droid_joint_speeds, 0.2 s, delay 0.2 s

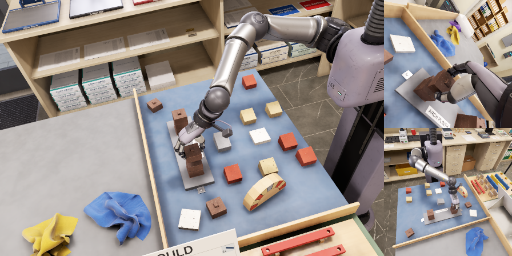R joints 109 11 62 73 -99 -55 67, 624 41 118, -1 0 -100, 100 3 -1, 43, tips 12 11 104, 20 66 105, 5 66 105, -9 36 47. Torso joints 750. Base. Camera 699 637 868, -10 -68 -73, -96 25 -10

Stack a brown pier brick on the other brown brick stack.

[0.00, -0.01, -0.01, 0.01, -0.01, 0.00, 0.02, 0.65, 0.000, 0.000, 0.000, 0.000, 0.000, 0.000, 0.000, 0.000, 0.000, 0.000, 0.000, 0.000, 0.000, 0.000, 0.000, 0.00]
